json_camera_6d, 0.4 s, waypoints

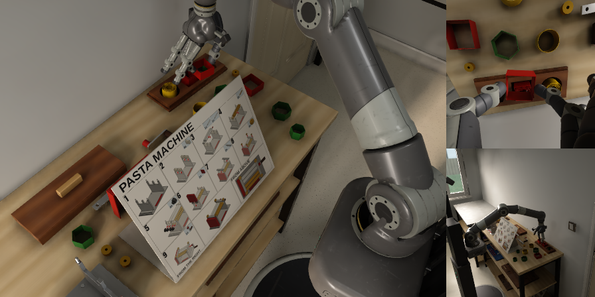R -64 -264 1205, -8 63 77, -77 45 -45, 49, tips 0 -38 176, 30 116 164, 0 35 178, -30 116 164. Base. Camera 915, 5 -61 -79
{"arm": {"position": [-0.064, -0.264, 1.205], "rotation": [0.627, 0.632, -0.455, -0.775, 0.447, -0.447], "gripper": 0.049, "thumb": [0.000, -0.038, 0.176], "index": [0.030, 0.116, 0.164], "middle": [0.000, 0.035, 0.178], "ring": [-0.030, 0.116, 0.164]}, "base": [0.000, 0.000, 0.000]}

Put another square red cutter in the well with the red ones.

{"arm": {"position": [-0.108, -0.278, 1.239], "rotation": [0.749, 0.549, -0.371, -0.658, 0.552, -0.513], "gripper": 0.035, "thumb": [0.000, -0.037, 0.176], "index": [0.030, 0.115, 0.164], "middle": [0.000, 0.032, 0.177], "ring": [-0.030, 0.120, 0.161]}, "base": [0.000, 0.000, -0.001]}
